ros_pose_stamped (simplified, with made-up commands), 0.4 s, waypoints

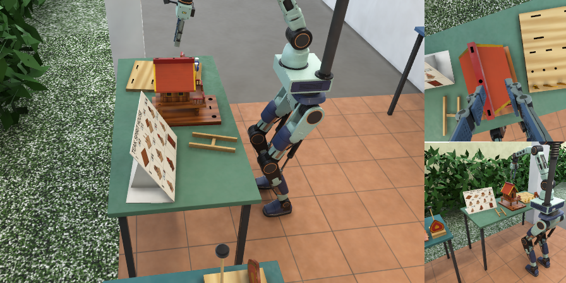R 616 -36 1132, 21 -2 -98, -4 -100 1, 40. Base. Camera 740 1666 1903, -14 -76 -63, -99 15 4
pose: {position: {x: 0.6162, y: -0.0363, z: 1.1321}, orientation: {x: 0.994, y: -0.019, z: 0.104, w: 0.006}}
gripper: {position: 0.0397}
base: {forward: 0.0000, left: 0.0000, turn_left: 0.000}

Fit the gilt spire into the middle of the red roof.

pose: {position: {x: 0.5505, y: -0.1286, z: 1.0460}, orientation: {x: 0.995, y: -0.023, z: 0.098, w: 0.003}}
base: {forward: -0.0001, left: 0.0002, turn_left: 0.000}
